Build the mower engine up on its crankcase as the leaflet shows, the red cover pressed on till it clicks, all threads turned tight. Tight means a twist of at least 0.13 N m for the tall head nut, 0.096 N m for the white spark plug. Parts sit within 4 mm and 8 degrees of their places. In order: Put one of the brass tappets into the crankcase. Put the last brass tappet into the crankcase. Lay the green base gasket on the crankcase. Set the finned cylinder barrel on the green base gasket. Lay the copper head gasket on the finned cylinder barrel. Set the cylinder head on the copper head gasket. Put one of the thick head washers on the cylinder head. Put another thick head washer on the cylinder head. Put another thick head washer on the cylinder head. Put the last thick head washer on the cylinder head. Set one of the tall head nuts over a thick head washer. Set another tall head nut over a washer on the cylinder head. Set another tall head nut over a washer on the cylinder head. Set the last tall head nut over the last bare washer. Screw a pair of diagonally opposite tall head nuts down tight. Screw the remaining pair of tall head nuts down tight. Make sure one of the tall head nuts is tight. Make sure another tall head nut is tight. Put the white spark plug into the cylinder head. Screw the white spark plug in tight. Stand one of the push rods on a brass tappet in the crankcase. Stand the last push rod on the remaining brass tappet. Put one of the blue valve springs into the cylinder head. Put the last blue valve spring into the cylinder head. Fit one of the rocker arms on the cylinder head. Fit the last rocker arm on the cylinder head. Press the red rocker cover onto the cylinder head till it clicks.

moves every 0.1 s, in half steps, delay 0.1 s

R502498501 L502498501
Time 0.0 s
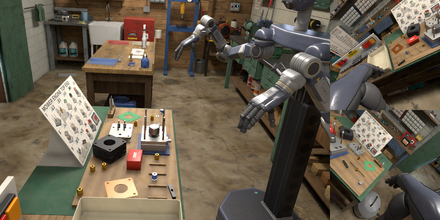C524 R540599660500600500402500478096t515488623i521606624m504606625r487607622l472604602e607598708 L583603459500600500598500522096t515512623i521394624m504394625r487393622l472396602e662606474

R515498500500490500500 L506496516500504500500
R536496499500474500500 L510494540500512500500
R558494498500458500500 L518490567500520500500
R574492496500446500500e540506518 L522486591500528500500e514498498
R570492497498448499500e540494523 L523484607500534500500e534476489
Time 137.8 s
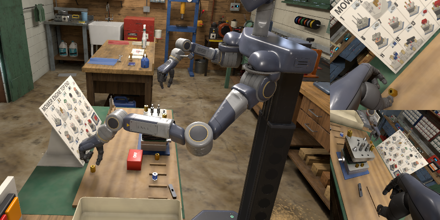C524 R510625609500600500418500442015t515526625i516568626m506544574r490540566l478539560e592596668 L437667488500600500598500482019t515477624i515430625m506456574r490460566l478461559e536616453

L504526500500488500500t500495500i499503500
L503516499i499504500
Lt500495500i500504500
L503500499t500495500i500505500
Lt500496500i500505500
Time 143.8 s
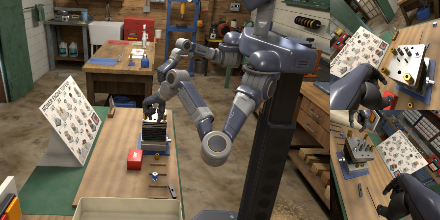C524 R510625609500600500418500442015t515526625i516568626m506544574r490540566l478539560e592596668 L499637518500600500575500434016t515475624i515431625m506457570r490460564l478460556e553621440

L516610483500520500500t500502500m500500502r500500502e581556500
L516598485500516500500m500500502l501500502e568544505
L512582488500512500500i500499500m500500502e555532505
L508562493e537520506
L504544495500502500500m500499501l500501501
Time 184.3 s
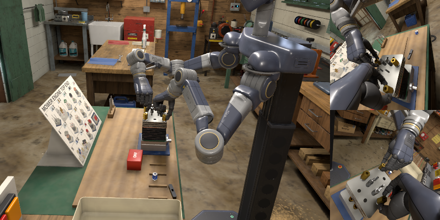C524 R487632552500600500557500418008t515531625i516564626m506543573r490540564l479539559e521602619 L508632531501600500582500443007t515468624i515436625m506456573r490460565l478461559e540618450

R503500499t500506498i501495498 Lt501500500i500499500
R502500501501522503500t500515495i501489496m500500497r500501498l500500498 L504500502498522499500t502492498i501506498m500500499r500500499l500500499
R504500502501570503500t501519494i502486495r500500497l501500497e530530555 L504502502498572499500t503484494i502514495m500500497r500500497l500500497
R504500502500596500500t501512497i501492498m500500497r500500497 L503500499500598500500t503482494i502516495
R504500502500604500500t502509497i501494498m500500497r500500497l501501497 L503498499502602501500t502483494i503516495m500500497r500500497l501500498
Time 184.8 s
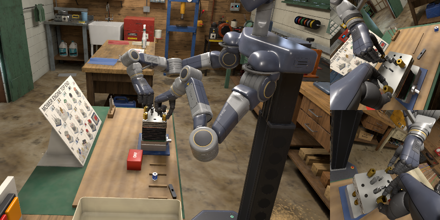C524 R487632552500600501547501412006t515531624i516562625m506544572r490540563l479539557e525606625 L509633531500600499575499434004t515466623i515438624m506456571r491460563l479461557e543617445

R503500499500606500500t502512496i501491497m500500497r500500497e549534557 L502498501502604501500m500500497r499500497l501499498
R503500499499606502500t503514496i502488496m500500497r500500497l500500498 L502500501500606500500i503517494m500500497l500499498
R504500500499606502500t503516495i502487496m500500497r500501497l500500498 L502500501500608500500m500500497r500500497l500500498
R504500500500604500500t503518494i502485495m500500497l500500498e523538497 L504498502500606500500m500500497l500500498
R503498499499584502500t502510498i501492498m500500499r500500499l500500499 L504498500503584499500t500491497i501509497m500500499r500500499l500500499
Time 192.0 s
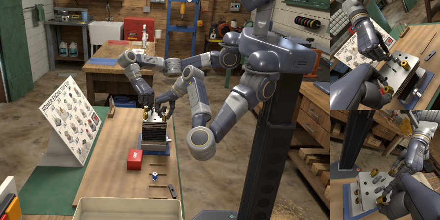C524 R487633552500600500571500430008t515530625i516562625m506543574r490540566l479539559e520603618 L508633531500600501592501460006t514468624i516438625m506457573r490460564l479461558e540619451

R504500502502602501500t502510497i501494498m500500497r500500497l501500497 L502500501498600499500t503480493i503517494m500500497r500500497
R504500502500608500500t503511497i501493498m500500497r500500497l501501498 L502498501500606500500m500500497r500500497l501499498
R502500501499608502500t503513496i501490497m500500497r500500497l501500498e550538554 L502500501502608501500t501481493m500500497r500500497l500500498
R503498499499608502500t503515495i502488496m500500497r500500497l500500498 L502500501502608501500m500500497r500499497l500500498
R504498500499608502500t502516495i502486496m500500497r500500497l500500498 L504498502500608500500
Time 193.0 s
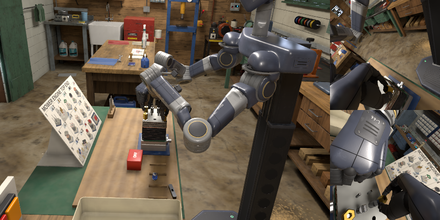C524 R487633552500600500427500432007t515531624i516563625m506543568r490540560l479540554e536616634 L508633531500600500456500410006t516468624i516438625m507457567r490459559l478460554e534610451

Lt500502500i500497500
Ri500501500 L500500500i500499500
Rt501499500l501500501 Lt500502500m500500501
Rt500498500m500500502r500500502l500500502 Li500499500m500500502r500500502l501501502
Lt499502500i499499500m500500505l501501504
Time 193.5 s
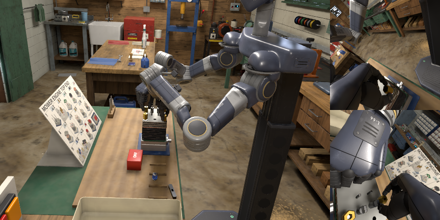C524 R487633552500600500427500432010t515529624i516565625m506543569r490540561l479540555e536616634 L508633531500600500456500410010t516471624i516435625m507457568r490459559l478460554e533610451

Ri499501500m500500502r500500502l500500502 Li499499500r500500502
Rm500500502r500500502l500499502 Li499499500r500500502
Rm500500502r500500502l500499502 Lm499500502r500500502l500500502
Rt500499500i500501500m500500502r500500502l500500502 Lr500500502
Rm500500502 Lr500500502
R502500501500488500500m500500502 L503500499500486500500r500500502
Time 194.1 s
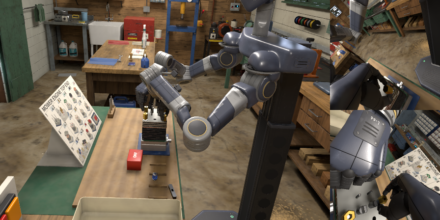C524 R487633552500600500427500432013t515527624i515567625m506543572r490540565l478539559e536616634 L508633531500600500456500410013t515473624i515433625m506457574r490459564l478461559e533610451

R502500501500448500500 L503500499500448500500
R502498501500412500500 L504500500500412500500e548524463
R502496501500396500500 L504498500502396501500
R503498499499392502500 L503498499502392501500
R503498499497392501500 L502498501500394500500
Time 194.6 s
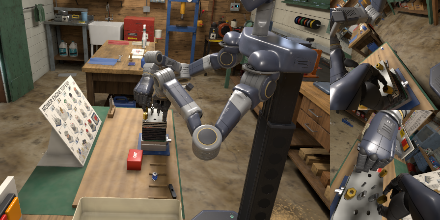C524 R487633552500600501496501400013t515527624i515567625m506543574r490540566l478539559e531611631 L508633531500600500533500405013t515473624i515433625m506457574r490459565l479461560e544616444

R502498501498394499500t500503500i500497500e448456445 L502498501500396500500t500496500i500503500
R500498500500396500500t500504500i500496500 L502498501500396500500t500495500i500504500
R500498500500402500500 L501498503500400500500
R503498499500438500500t500503500i500496500 L502498501500436500500t500499500i500504500
R504500502500484500500t500503500i500496500 L504500502499484502500t501496499
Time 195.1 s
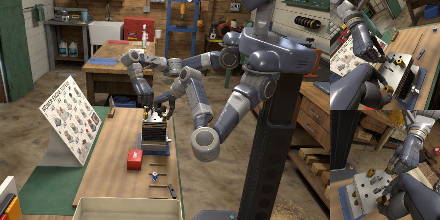C524 R487633552501600500572500431008t515530624i515564625m506543574r490540566l478539559e519601616 L508633531500600501592500461008t515470625i515436625m506457574r490459565l479461560e538618452

R504500502501538503500t500502499i500498499e514514533 L504500502497538501500t501488497i501509497m500500498r500500498l500500498e517492473
R504500502501582503500t501507498i501493498m500501498r500501498l501500498 L504500502498582499500t502481494i503516494m500500497r500500497l501500497
R504500502500602500500t501512496i502489496m500500497r500500497 L502500501498600499500t501481493i503518493m500500497r500500497
R502498501498604499500t502515495i503485495m500500497l501500497e551540563 L502500501500604500500t501481493i503519493m500500497r500500497l501499497
R502500501499604502500t503517494i503485494m500500497r500500497 L502500501503606499500t501482494m500500497r500500497
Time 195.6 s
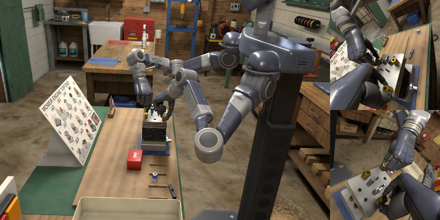C524 R487633552500600501522501403005t514532623i516561625m507543572r491540563l479539557e529609630 L508633531500600499556499417005t516467624i515438625m506457571r490459562l479461557e544615443

R502500501499606502500t503516495m500500497l500500498 L502498501502608501500m500500497r500500497l500500498
R502498501500606500500t503517495i501484494m500500497r500500497l500500498 L504498502502608501500m500500497r500500497l500500498
R502498501500604500500t503515495i501486495e518532495 L504500502500604500500t499483494i503517494
R502498501497574501500t501507498i501493498m500500499r500500499 L500498500500574500500t499492498i501506498m500500499r500499500
R502498501498534499500t500499500i501500500m500500502r500500502l500500501 L502498501500534500500t500501500i500498500m500500502r500500502l500500501
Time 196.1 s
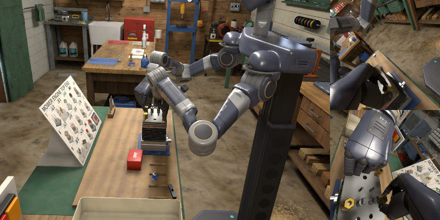C524 R487633552500600500430500429004t514533623i516561624m507544567r491540560l479539554e536617633 L508633531500600500460500409004t518467624i515439625m506456566r490459558l479460553e534609450

Rt500498500i501502500m500500502 Lt499503500i500497500
R503498499502500501500 Lt499504500i500496500
L503500499
Lt499503500m500500501r500500501l500500502
R502500501 L502500501500498500500t498503500i499499500m500500502r500500502
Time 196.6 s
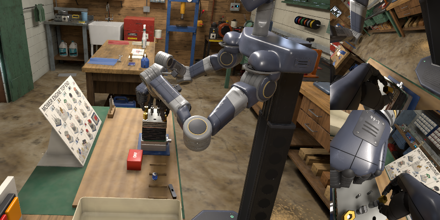C524 R487633552500600500427500432008t514531623i517563625m507544569r491540562l479539555e536617633 L508633531500600500456500410011t518471624i516434625m506456569r491460560l479460554e533609450

L502500501500476500500m500500502r500500504
L503500499500444500500i500499500m500500502r500500504l500500502
L503498497500426500500m500500502r500500502e538516465
L503498499500422500500t499500500m500500502r500500502l500500502
L502498501500422500500m500500502
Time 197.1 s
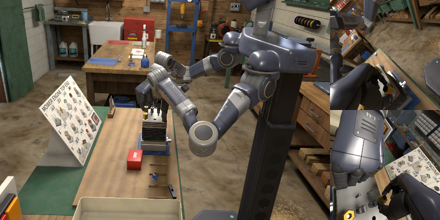C524 R487633552500600500427500432008t514531623i517563625m507544569r491540562l479539555e536617633 L508633531500600500498500400014t516474624i515433625m506457572r491460565l478460558e541613444

L504498502500422500500m500500502l501501502
R502500501500468500500 L502498501500424500500
R502500501500426500500 L502500501500426500500i500499500
R501498503500402500500 L502500501502448501500t500496500i500503500
R502498501498394499500
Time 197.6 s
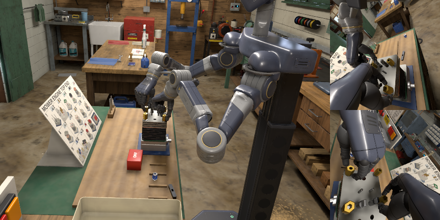C524 R487633552500600501456501410008t514531623i517564625m507544569r491540562l479539555e534615633 L508633531500600500563500423014t515473624i515432625m506457574r491460566l479461560e544616443

R502498501498390499500 Lt500496500
R503498499500390500500t500498500i499501500m500500503r500500502l500500502 Lt500497500i500503500
R503498499500390500500t502512497i501490497r499500503l500500503 Lt500497500e496490498
R503498499497392501500t503525491i503477491m499500500r499501500l500501500 L503498499500502500500t500501500i500503500
R503498499497422501500t504532486i505470486m500500497r500500497l501501498 L502498501500504500500i500503500
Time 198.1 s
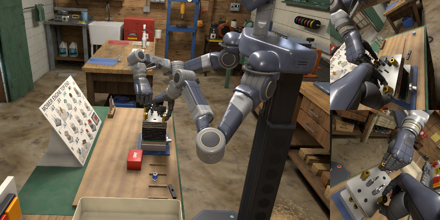C524 R487633552500600500564500423004t515533623i517561624m506544572r490540564l478540557e521604618 L508633531500600501566500425007t515469624i516437625m506457574r491460566l479461560e544615443

R503498499500468500500r500500497 L502498501500506500500i500503500
R502498501502522501500t504532485i505472486m500500497r500500497l500501498e506502516 L504498502499524502500t501491498i501507498r499500499l500500499
R502498501502572501500m500500497r500500497l500500498 L504500500499554502500t502477492i503519492m500500497r499500497l500500498
R502500501501598503500m500500497l500500498 L503500499500572500500t504467486i506530485r500500497l501500497
R502500501499606502500m500500497r500501497l500501498e552544565 L502498501500576500500t503467485i507532484m500500497r500500497
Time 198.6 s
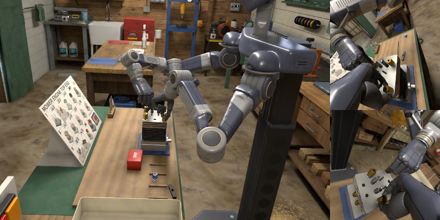C524 R487633552500600501547501412003t514534623i516560624m507544567r490540559l479541554e525608624 L508633531500600500542500409004t517466624i515439625m506457572r490460564l479461558e544613441

R502500501500608500500 L504498502500578500500t501468485i507533483m500500497r500500497l501499497
R500500500500610500500m500501498l500501498 L504498502500578500500t499468485m500500497r500500497
R500500500499608502500m500501498r500501499 L505498502500578500500m500500497r500500497l500500498
R502500501499604502500 L506498501500576500500t496469485m500500497r500500497l500500498
R502498501500582500500t503517494i503485494e504504502 L506498501500560500500
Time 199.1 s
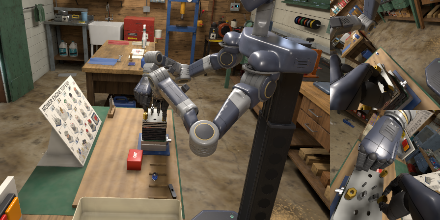C524 R487633552500600500449500414003t514534623i516560624m507545563r490542556l478542551e536616634 L508633531499600500471500404003t522465624i515439625m507456568r490460560l479460554e535609449

R500498500500542500500t501500500i500499500m500499501r500499501l500500501 L506498501498532499500t494469485m500500497r500499498l500499498
Rt501498500i499501500 L507498499498512499500
Rt501498500i499503500
Lt491469485m500499498r500499499l500499499
hold
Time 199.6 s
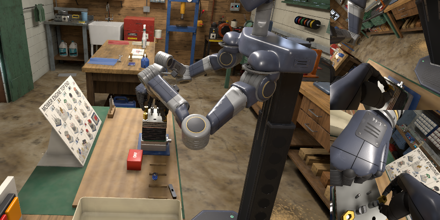C524 R487633552500600500427500432008t513530623i516563624m507544564r490541557l478542552e536616634 L507633532500600501452501412003t523465624i515439625m507456563r490459557l478459552e533608451

Ri500499500
Ri500498500 Lt490469485r499499499
hold
R504498500 Lt489469485i507533482r500499499
hold
Lt488469485
R504500500i500498500
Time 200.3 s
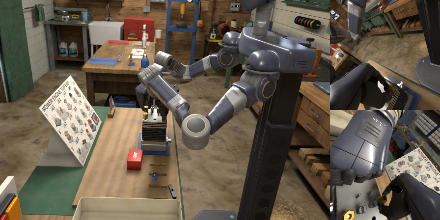C524 R487633552500600500427500432008t513530623i516562624m507544564r490541557l478542552e536616634 L507633532500600501452501412003t523465624i515439625m507455563r490457556l478459551e533608451

hold
R504498500i500498499 L504498500500500500500t487469485i506534482
hold
Ri501498499
Ri501497499
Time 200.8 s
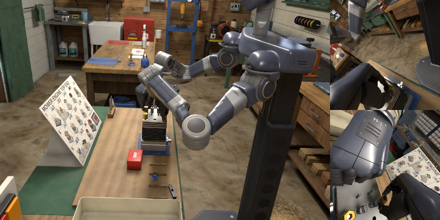C524 R487633552500600500427500432008t513530623i515562624m507544564r490541557l478542552e536616634 L508633532500600501453501412003t522465624i515439625m507455563r490457556l478459551e533608451

L502498501500500500500t487469484
hold
hold
Li506535481
Lt489470485i506533482
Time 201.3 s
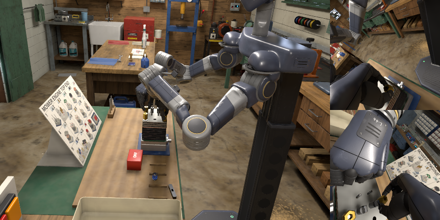C524 R487633552500600500427500432007t513530623i516562624m507544564r490541557l478542552e536616634 L508633532500600501454501411003t521465624i515439625m507455563r490457556l478459551e533608451

Ri500497500 L504498500t494486495i503517494
L506498501498502499500t500501500i500499500
Lt500502500i500498500
Ri500497499 L504500500498500499500t499502500i500497500
L504500500499496502500t499503500i500497500
L503498499499494502500i500497500
